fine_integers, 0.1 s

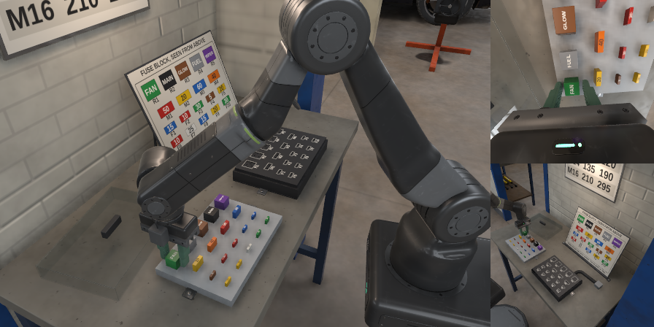R 579 139 21, 0 0 -100, -98 18 0, 40. Base. Camera 279 631 653, 23 -79 -58, -96 -27 -1
57886,13944,2088,20076,-24155,-2,3973,0,0,0

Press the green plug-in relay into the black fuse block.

57877,14006,1915,20088,-24158,3,3973,4,-1,1
